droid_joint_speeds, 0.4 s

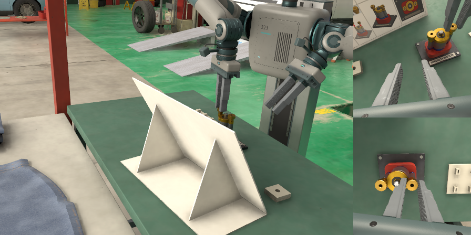R joints 116 0 -119 85 -58 66 100, 594 82 128, 0 0 -100, -48 -88 0, 24. L joints 95 71 -88 136 -109 60 39, 556 254 168, 54 -34 -76, -53 -85 0, 40. Torso joints 657. Camera 1553 751 564, -68 -62 -39, -69 73 5

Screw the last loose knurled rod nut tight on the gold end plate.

[0.19, -0.14, -0.31, 0.00, 0.34, -0.23, 1.57, 0.92, 0.00, 0.00, 0.00, 0.00, 0.00, 0.00, 0.00, 0.69, 0.001]
